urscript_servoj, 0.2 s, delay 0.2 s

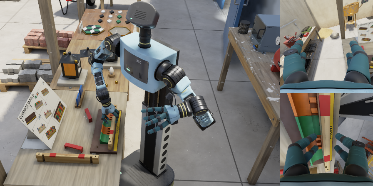R joints -2 49 -56 125 35 -76 -73, 191 -131 102, -14 17 -98, -68 70 22, 45, tips 19 -31 130, 19 30 131, -19 30 131, -19 -31 131. L joints -18 38 65 133 -76 76 -134, 387 367 579, 82 -52 -23, -57 -75 -33, 112, tips 19 66 131, 19 -66 131, -19 -66 131, -19 66 131. Torso joints 871. Base. Camera 993 926 1368, -56 -56 -62, -73 69 3
servoj([-0.0428, 0.8567, -0.9809, 2.1815, 0.6121, -1.3290, -1.2810]) # right
rq_move(153) # right
set_thumb([0.019, -0.031, 0.130]) # right
set_index([0.019, 0.030, 0.131]) # right
set_middle([-0.019, 0.030, 0.131]) # right
set_ring([-0.019, -0.031, 0.131]) # right
servoj([-0.3208, 0.6645, 1.1318, 2.3280, -1.3178, 1.3180, -2.3395]) # left
rq_move(0) # left
set_thumb([0.019, 0.066, 0.131]) # left
set_index([0.019, -0.066, 0.131]) # left
set_middle([-0.019, -0.066, 0.131]) # left
set_ring([-0.019, 0.066, 0.131]) # left
set_torso([0.871])
set_base([0.000, 0.000, 0.0000])

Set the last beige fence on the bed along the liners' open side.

servoj([0.0122, 0.7355, -0.8722, 2.1325, 0.5070, -1.3646, -0.9898]) # right
rq_move(148) # right
set_thumb([0.019, -0.032, 0.130]) # right
set_index([0.019, 0.032, 0.131]) # right
set_middle([-0.019, 0.031, 0.131]) # right
set_base([0.000, 0.000, 0.0001])
